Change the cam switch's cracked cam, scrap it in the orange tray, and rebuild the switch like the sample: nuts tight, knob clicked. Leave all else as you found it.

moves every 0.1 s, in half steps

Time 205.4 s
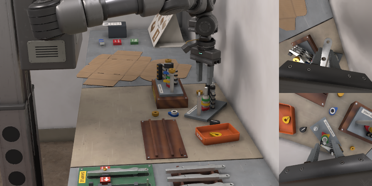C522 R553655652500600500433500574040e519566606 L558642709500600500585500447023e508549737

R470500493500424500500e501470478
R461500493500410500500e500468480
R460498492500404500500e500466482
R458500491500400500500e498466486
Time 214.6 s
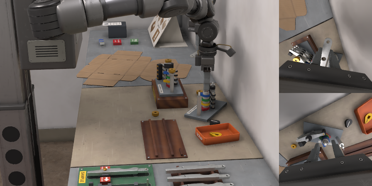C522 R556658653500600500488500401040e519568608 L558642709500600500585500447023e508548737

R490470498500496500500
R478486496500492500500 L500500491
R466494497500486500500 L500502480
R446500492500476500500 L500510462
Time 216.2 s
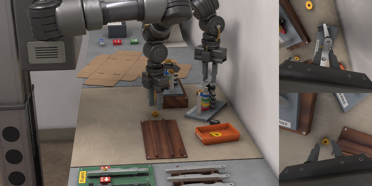C522 R508678647500600500557500418040e521572600 L559656658500600500585500447023e515563697

R496520498 L500512496
R500510500 L500508500
L499502502
hold
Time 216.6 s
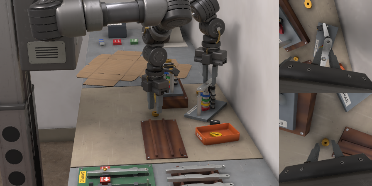C522 R508680647500600500557500418040e521574600 L559658658500600500585500447023e515565696

hold
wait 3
L500504500
L498508499
L498510499
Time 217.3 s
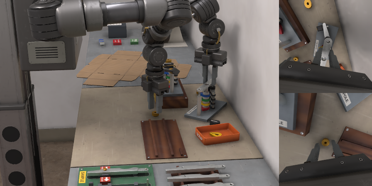C522 R508680647500600500557500418040e521574600 L559659658500600500585500447023e515565696

L500512500
L500516500
L498518499
L500516500
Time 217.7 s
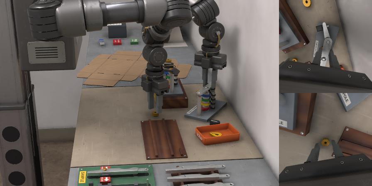C522 R508680647500600500557500418040e521574600 L559662658500600500585500447023e515568695

L500512500
L500508500
hold
hold
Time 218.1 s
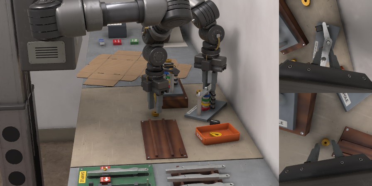C522 R508680647500600500557500418040e521574600 L559664658500600500585500447023e515569695

L500500500500500500512
hold
hold
hold
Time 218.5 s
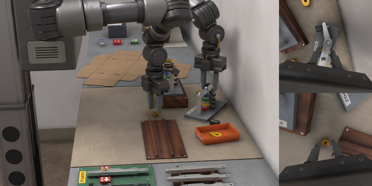C522 R508680647500600500557500418040e521574600 L559664658500600500585500447035e515569695

R500504500 L498494499
R500512500500498500500 L498484499
R500518500500496500500 L500470500
R500520500 L500456500
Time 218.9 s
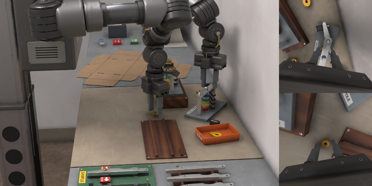C522 R508682647500600500559500419040e521576600 L559661658500600500585500447035e515567696

R500516500 L499458506500496500500
R500508500 L498474514500488500500
L496490531500476500500
L496498551500460500500
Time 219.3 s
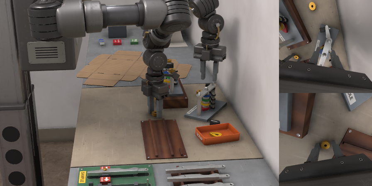C522 R508684647500600500559500419040e521578601 L559655661500600500589500455035e515563700

L495502573500444500500e502498572
R500500500 L490504591499432502500
Re499494502 L491514600499424502500
R500500500 L489534603500420500500e493532594
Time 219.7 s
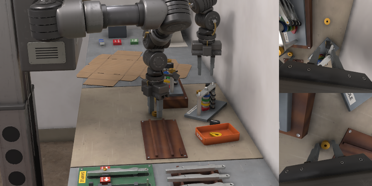C522 R508685647500600500559500419040e521577601 L558656679500600500600500501035e515565718

L491556595500424500500
L493572581500436500500
L493586563502450501500
L497578543500466500500
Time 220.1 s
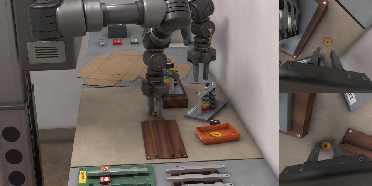C522 R508685647500600500559500419040e521577601 L556671697500600500588500548035e513576732

L498560523500482500500
L498536510
L500514500
L499506497
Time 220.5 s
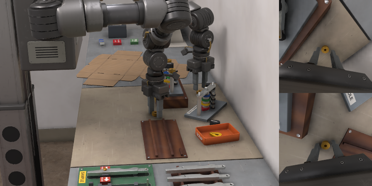C522 R508684647500600500559500419040e521577601 L556680700500600500584500555035e513582733

L498502499500500500500
hold
L500500500
hold
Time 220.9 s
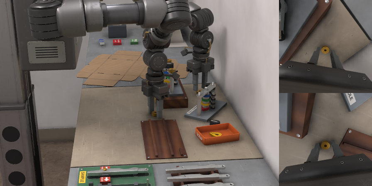C522 R508684647500600500559500419040e521577601 L556680700500600500584500555035e513583733

hold
hold
R500500500500500500480
hold
hold
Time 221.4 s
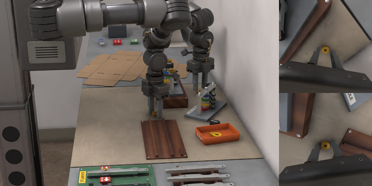C522 R508685647500600500559500419031e521577601 L556680700500600500584500555035e513583733

hold
hold
hold
R500494500500500500491 L500500500500496500500
R500482500 L500502500500492500500
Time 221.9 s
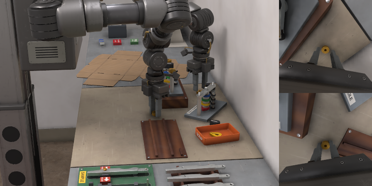C522 R508684647500600500559500419025e521576601 L556680700500600500583500556035e513583733

R501470498500498500500 L500508500500490500500
R501462494500492500500 L500516500
R508462484500480500500 L498518499500496500500
R514470471500464500500 L498516499
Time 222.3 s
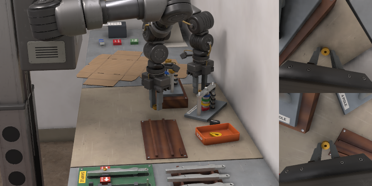C522 R509676645500600500567500426025e521570599 L556683700500600500580500560035e513585733

R520472458499448502500 L500510500
R525468448499432502500
R532462438500418500500 L500500500
R534460432500408500500
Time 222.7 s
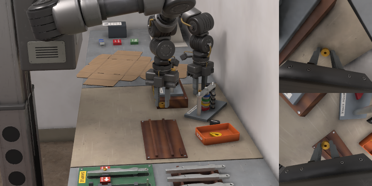C522 R515669633500600500595500470025e522561589 L556684700500600500580500560035e513586733

R534458428500404500500
R536458428500404500500e493460421 L501500498
R535458430499406502500e491466421
R532460431499410502500e489480420
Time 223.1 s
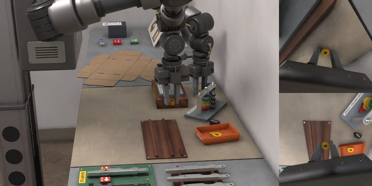C522 R522660618500600500592500538025e520552572 L556684700500600500580500560035e513586732

R529464438500420500500e487482430
R524472449500434500500
R519478465500450500500
R512486479500468500500 L499500502
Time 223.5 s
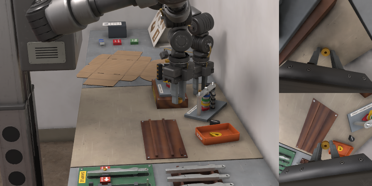C522 R527655608500600500567500574025e517548560 L556684700500600500580500560035e513586732

R507492490498482499500
R502498496
R501500498500498500500
hold
